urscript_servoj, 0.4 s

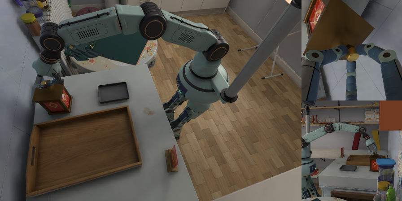R joints 1 54 41 0 49 0, 804 -7 198, 51 0 -86, 86 -1 51, 19, tips 0 -17 147, 15 7 146, -16 8 146. Torso joints 313. Base. Camera 509 526 775, -21 -49 -85, -96 28 7
servoj([0.0099, 0.9483, 0.7210, 0.0045, 0.8561, 0.0018])
rq_move(222)
set_thumb([0.000, -0.017, 0.147])
set_index([0.015, 0.007, 0.146])
set_middle([-0.016, 0.008, 0.146])
set_torso([0.313])
set_base([0.000, 0.000, 0.0000])

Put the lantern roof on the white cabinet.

servoj([0.0104, 0.9354, 0.6659, 0.0046, 0.9150, 0.0006])
rq_move(249)
set_thumb([0.000, 0.007, 0.133])
set_index([-0.013, -0.006, 0.126])
set_middle([0.013, -0.007, 0.126])
set_base([0.000, 0.000, -0.0001])
